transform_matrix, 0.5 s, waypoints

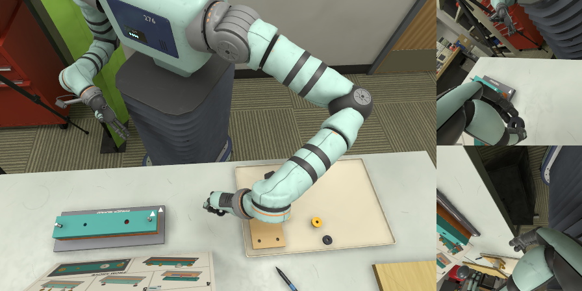R 308 -18 133, 44 87 24, -21 36 -91, 81, tips 13 -10 103, 18 89 104, 3 90 105. L 365 371 122, 2 0 -100, -23 97 0, 17, tips 13 -23 105, 18 -51 105, 3 -53 105. Base. Camera 550 440 792, -45 -21 -87, -47 88 3
right matrix: 0.876 -0.207 0.436 0.308 -0.346 0.360 0.867 -0.018 -0.336 -0.910 0.244 0.133; gripper: 0.081; thumb: 0.013 -0.010 0.103; index: 0.018 0.089 0.104; middle: 0.003 0.090 0.105
left matrix: -0.973 -0.228 0.018 0.365 -0.228 0.974 0.004 0.371 -0.018 0.000 -1.000 0.122; gripper: 0.017; thumb: 0.013 -0.023 0.105; index: 0.018 -0.051 0.105; middle: 0.003 -0.053 0.105
base: 0.000 0.000 0.000

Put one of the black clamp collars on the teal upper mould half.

right matrix: 0.877 -0.206 0.434 0.307 -0.345 0.360 0.867 -0.018 -0.335 -0.910 0.245 0.133
left matrix: -0.929 0.369 0.028 0.452 0.368 0.929 -0.024 0.232 -0.035 -0.012 -0.999 0.122; gripper: 0.002; thumb: 0.012 -0.035 0.102; index: 0.017 -0.045 0.103; middle: 0.004 -0.047 0.103
